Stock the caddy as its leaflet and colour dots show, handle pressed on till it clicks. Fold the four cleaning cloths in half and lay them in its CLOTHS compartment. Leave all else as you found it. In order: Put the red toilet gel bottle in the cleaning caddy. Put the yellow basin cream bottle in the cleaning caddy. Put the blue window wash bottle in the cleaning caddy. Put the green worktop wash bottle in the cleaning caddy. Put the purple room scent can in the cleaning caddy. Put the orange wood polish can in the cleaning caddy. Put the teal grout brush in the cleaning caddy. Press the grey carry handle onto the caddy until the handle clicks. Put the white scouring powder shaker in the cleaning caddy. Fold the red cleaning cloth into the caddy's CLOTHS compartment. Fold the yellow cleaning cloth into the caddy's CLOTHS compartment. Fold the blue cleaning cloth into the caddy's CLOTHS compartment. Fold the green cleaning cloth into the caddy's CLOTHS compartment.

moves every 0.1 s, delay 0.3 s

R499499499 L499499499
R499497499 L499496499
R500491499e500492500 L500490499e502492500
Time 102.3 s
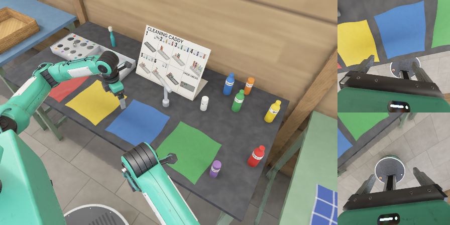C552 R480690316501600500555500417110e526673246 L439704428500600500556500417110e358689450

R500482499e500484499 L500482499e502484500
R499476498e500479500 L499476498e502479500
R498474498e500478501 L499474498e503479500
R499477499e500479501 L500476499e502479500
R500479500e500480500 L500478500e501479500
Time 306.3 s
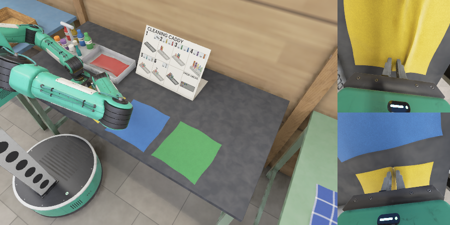C552 R418754454500600501441501420013e451663375 L377754484500600500441500420014e306695542

L498502499500500501497
R498501498500500500497
L498502500500500500497
R499501499
hold
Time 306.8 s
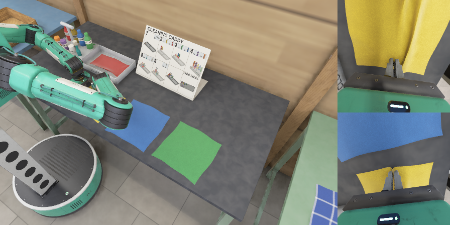C552 R418754454500600500441501420005e452663375 L377754484500600500440500420005e306695542

hold
R499501499499500500507
L498502500500500500507
hold
hold
hold
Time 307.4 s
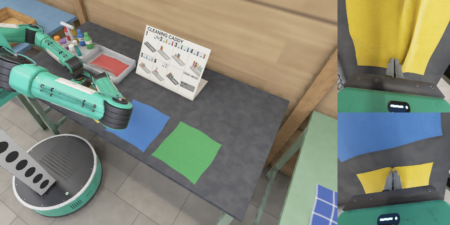C552 R418754454500600500441500420002e452664376 L377754483500600500440500420002e306695542

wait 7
R499499499500500500492 L498499500500500501492
R499496499 L498497500
R499491499 L498492500e502493503
R499487499 L498487500500500500500
R500484499 L498484501
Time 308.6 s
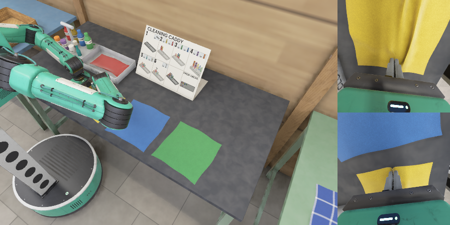C552 R418754454500600500441500420002e452664376 L377754483500600500440500420002e306695542

R500483499 L498483501
R500483499 L498484500
R500485499 L498486500
R499489499 L498489500
R500493500 L498493500
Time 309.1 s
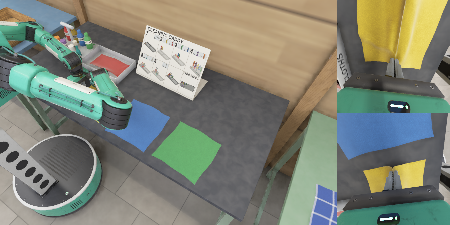C552 R418747454500600500441500420002e451661374 L377747484500600499440499420002e306692544

R500496500 L499496500
hold
hold
L498500500
R499498499 L498499500
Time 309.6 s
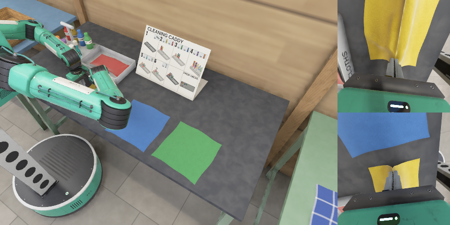C552 R418743454500600500441500419002e451659373 L377743484500600500440499420002e307690545

R500494499 L498495500
R500489499 L498489500
R499481499 L498481500
R499473500 L498473501
R500466500 L498467501
R500463499 L499464500
R500462501 L498463501
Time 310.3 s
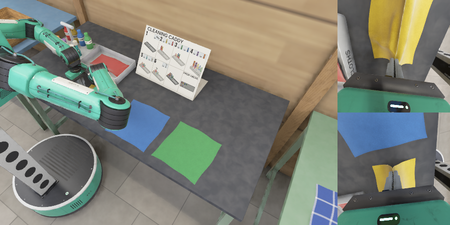C552 R418738453500600500441500420002e451657371 L377738484500600499440499420002e308688545

R499463504500500500500 L497464505e505479507
R497469514 L495470514501499500500e499468515
R494475524501499499500 L493477523e491468519
R493483531501498498500 L491484531502499499500
R492488534501498498500e510511540 L490489534502498499500
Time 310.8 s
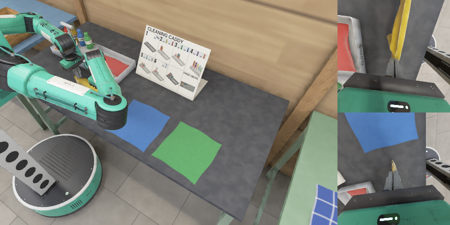C552 R418720454500600501441500420002e451652369 L377719484500600500440500420002e311679548

R492491535502498498500e508508542 L490492533502498499500
R493491536502498498500e507509540 L490492533502498499500
R492491535502498498500 L490493533503498499500
R492491535502499498500 L490493534503498499500
R493492536502499498500 L491493534502498499500
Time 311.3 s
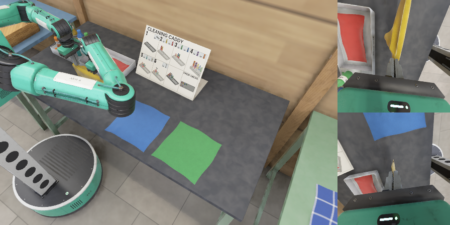C552 R415711471502600503443503418002e456657387 L374711500502600502442503418002e302668558

R495493536503498498500 L493493534502499499500
R500494535503498497500 L498495534504499499500
R504496535504499497500 L502497534504499498500
R507498534504500497500 L506498533504500498500
R509498533505500497500 L509499533505500497500
